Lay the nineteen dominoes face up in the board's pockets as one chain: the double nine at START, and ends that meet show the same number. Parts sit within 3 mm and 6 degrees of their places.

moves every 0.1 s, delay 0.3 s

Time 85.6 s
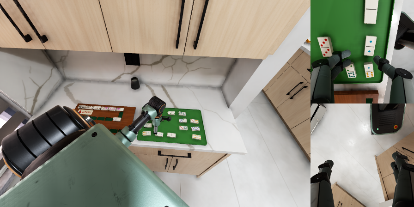C550 R580666214508599494427510568126t500425646i512574647m488574647e532622153 L502682346500600500485500401050t500534646i512467646m488467647e450630285 E540550

B507484500
hold
hold
hold
hold
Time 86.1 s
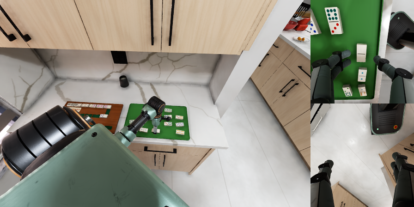C550 R578667215507600494427509568126t500425646i512574647m488574647e526622156 L499682346500600500485500401050t500534646i512467646m488467647e446630287 E540550

hold
hold
hold
hold
hold
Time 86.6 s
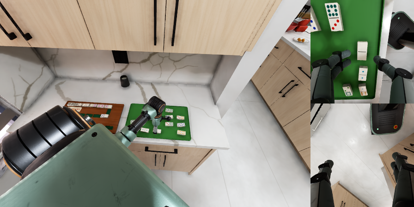C550 R580666215508599494427510568126t500425646i512574647m488574647e530623154 L501682346500600500485500401050t500534646i512467646m488467647e450630286 E540550

L498506500t500495500i500504500m500505500
L500514499500499500500i500505500
L501516499t500494500m500505500
L501514499t500494500i500505500m500506500
L500510499t500494500i500505500m500506500
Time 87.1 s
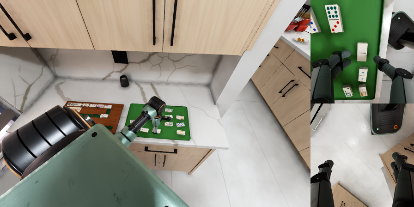C550 R579666215508599494427510568126t500425646i512574647m488574647e530623155 L501683346500600500485500401049t500533646i512467646m488468647e449630286 E540550

L499505499t500494500i500505500m500506500
L498502499t500494500i500505500m500506500
Lt500494500i500505500m500506500
Lt500494500i500505500m500506500
L500498500t500499499i500505500m500501499
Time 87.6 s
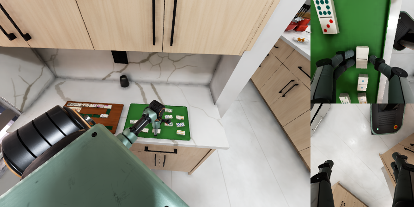C550 R579666215508600494427510568126t500425646i512574647m488574647e529623155 L501690346500600500486500401032t500524646i512475646m488476647e450631285 E540550

L500491499t500497499i500501500m500502499
L499484500t500494498i500503499m500505498
L495480501500498500500t500490497i500504498m500507498
L490480503500495500500i500505498m500508498
L483485506500491500500i500506498
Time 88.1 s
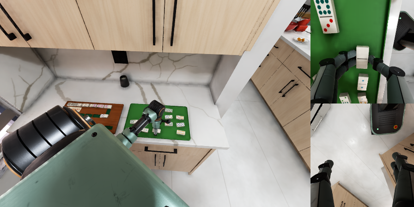C550 R579666215508600494427510568126t500425646i512574647m488574647e529623155 L501689346500600500486500401025t500521646i512479647m488479647e450630285 E540550

L476491510500487500500
L466495514500483500500
L458497517500479500500
L454498519500477500500
L452499519500476500500
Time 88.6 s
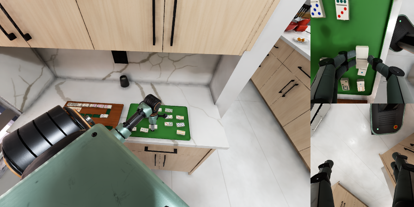C550 R579666215508600494427510568126t500425646i512574647m488574647e529623155 L494681349500600500499500400023t500519646i512479646m488480647e441628290 E540550

L452499519500475499500
L454499519500475499500
L452499520500475500500
L453499519500476500500
L452498520500475500500
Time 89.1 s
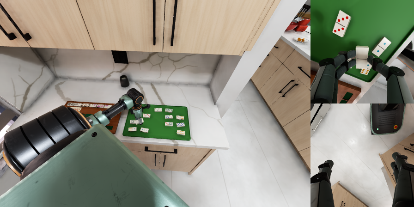C550 R579666215508600494427510568126t500425646i512574647m488574647e530623154 L469680360500600500541500409023t500519646i512479646m488480647e418614300 E540550

L453498519500475500500
L453499519500475501500
L453499519501476501500
L453500519501476500500
L454502519500476500500
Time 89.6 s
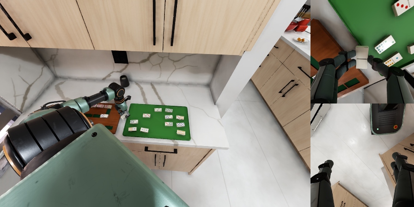C550 R579666215508600494427510568126t500425646i512574647m488574647e530623154 L443680371501600499579499439023t500519646i512479646m488480647e403596307 E540550

L460503517500479500500
L466504514500482501500
L477504509501488501500
L486503505501493501500
L493502501500496501500
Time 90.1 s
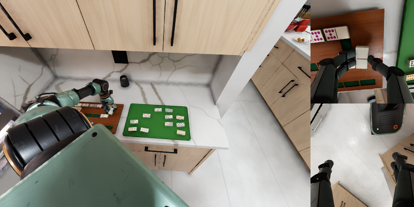C550 R579666215508600494427510568126t500425646i512574647m488574647e530623154 L418682382501600499598499479023t500519646i512479646m488480647e402590311 E540550

hold
L501498499501500500500
hold
hold
L500499499
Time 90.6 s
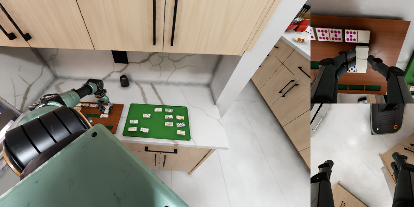C550 R579666215508600494427510568126t500425646i512574647m488574647e530622154 L410684385500600499600500493023t500519646i512479646m488480647e405593313 E540550

hold
L501501499
L501504499500501500500
L501506499500502500500
L501506499
L501504499
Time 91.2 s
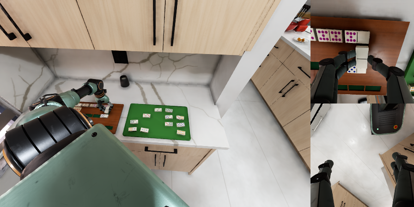C550 R579666215508600494427510568126t500425646i512574647m488574647e530622154 L411684385500600500600500492023t500519646i512479646m488480647e405593313 E540550

L500502499
L500501499
hold
hold
hold
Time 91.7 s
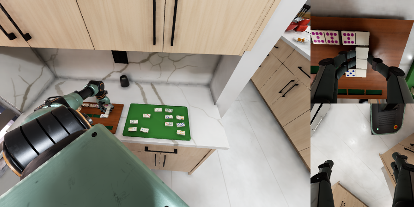C550 R579666215508599494427510568126t500425646i512574647m488574647e530622154 L411687385500600500600500491023t500519646i512479646m488480647e407596313 E540550

Lt500496499i500503499m500504499
L501499498t500501500i500501500m500501500
Lt500502500i500498500m500498500
L501498499t500503500i500497500m500497500
L500491499t500503500i500496500m500496500
L501484499t500508500i500492500m500492500
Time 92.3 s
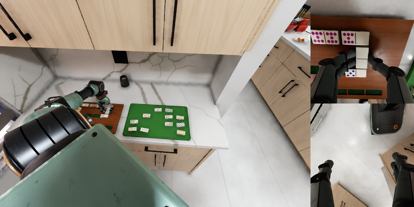C550 R579666215508600494427510568126t500425646i512574647m488574647e530623155 L411687385500600500600500491025t500521646i512479647m488480647e407596313 E540550

L505484497500501500500t500508500i500494500
L510488496500503500500
L519492495500506500500
L527494494500508500500
L536496492500511500500
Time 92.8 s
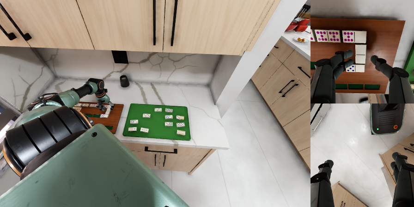C550 R579666215508599494427510568126t500425646i512574647m488574647e530623154 L413682385500600500599500489040t500529646i512471647m488472647e404592313 E540550

L544498489500513500500
L550498488500515500500
L551498488500516500500
L551499489500515499500
L553499489500515499500
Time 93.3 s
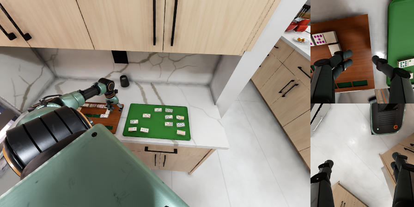C550 R579666215508599494427510568126t500425646i512574647m488574647e530623154 L431680381500600500595500470043t500530646i512471647m488470647e404593311 E540550

L552499488500516500500
L552499488500516500500
L553499488500516500500
L552498488500516500500
L552498488500516500500
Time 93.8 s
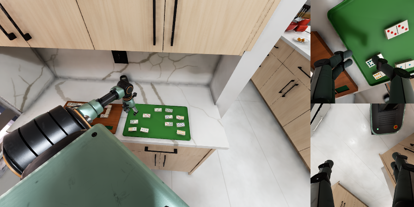C550 R579666215508599494427510568126t500425646i512574647m488574647e530623154 L459680375500600500582500443043t500531646i512471647m488470647e416608308 E540550

L551499488500515500500
L551499488500515500500
L551499488500516500500
L550499488500516500500
L551499488500515500500
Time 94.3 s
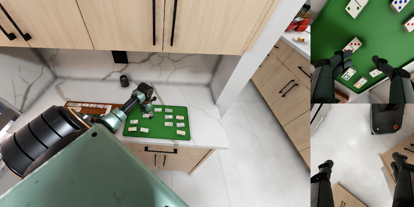C550 R579666215508599494427510568126t500425646i512574647m488574647e530623155 L488680369500600500562500421043t500531646i512471647m488470647e439621305 E540550

L551499489501515500500
L551499488501516500500
L551501488500516500500
L550503489500515500500
L544506490500513499500
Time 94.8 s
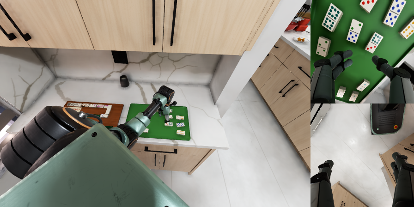C550 R579666215508600494427510568126t500425646i512574647m488574647e529622154 L516680364500600500535500406043t500531646i512471647m488470647e465625301 E540550

L537508491500511499500
L525508494501508500500
L515506496501505500500
L506503497
L501500499500501499500
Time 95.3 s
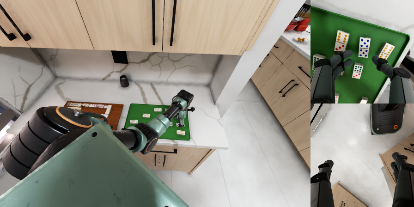C550 R579666215508600494427510568126t500425646i512574647m488574647e529622154 L540684358500600499511499401043t500531646i512471647m488470647e486619299 E540550

hold
hold
L498507500t500495500i500504500m500505500
L498514500t500494500i500505500m500506500
L498512500t500494500i500505500
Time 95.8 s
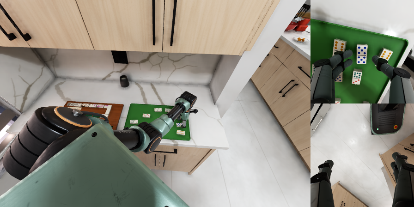C550 R579666215508600494427510568126t500425646i512574647m488574647e529622154 L543685358500600500507500400043t500531646i512471647m488470647e490618299 E540550

L498507500t500494500i500505500m500506500
Lt500494500i500505500m500506500
L499500499t500494500i500505500m500506500
Lt500494500i500505500m500506500
L499498499t500498499i500501500m500502499
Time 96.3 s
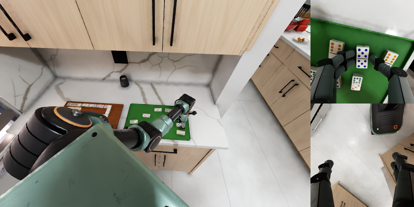C550 R579666215508600494427510568126t500425646i512574647m488574647e529622154 L542690358500600500507500400029t500523646i512477647m488477647e490617300 E540550

L499492499t500495498i500502499m500504498
L499485500t500492496i500505498m500506497
L495480500500501500500t500491497i500506498m500507498
L489479501
L481485503500502500500
L473490506500503500500
